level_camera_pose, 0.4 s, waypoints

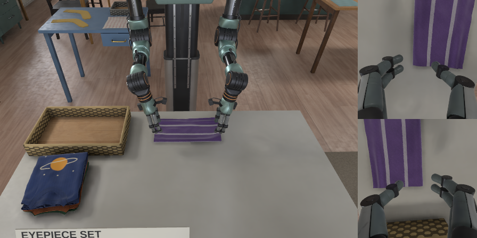R -92 778 848, 30 95 -5, 1 -6 -100, 55, tips 0 -37 146, 12 35 146, -12 35 146. L 177 779 849, -23 97 -5, -2 5 100, 56, tips 0 37 146, 12 -36 147, -12 -36 147. Base. Camera 872, 0 66 75, 100 0 0
R477694462530595495501494400055t500500500i500500500m500500500 L544695462477597495498505600056t500500500i500500500m500500500 B500500500

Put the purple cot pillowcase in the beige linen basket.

R477700462530595495501494400056 L544700462477597495498505600056i500499500m500499500
